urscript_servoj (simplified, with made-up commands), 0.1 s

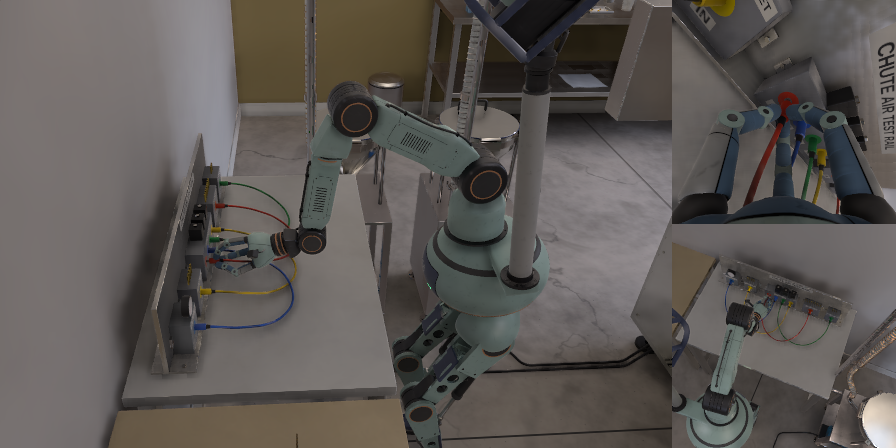R joints -6 47 117 9 -64 57, 628 35 905, 95 -4 -30, 12 -87 48, 8, tips 0 -12 145, 9 6 145, -11 5 147. Torso joints 282. Base. Camera 437 1266 1856, -7 -82 -57, -100 7 2
servoj([-0.1037, 0.8142, 2.0424, 0.1578, -1.1094, 0.9991])
rq_move(241)
set_thumb([0.000, -0.012, 0.145])
set_index([0.009, 0.006, 0.145])
set_middle([-0.011, 0.005, 0.147])
set_torso([0.282])
set_base([0.000, 0.000, 0.0000])

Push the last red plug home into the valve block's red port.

servoj([-0.0991, 0.8234, 2.0057, 0.1524, -1.0837, 0.9971])
rq_move(196)
set_thumb([0.000, 0.014, 0.126])
set_index([-0.023, -0.014, 0.114])
set_middle([0.028, -0.016, 0.111])
set_base([0.000, 0.000, 0.0001])
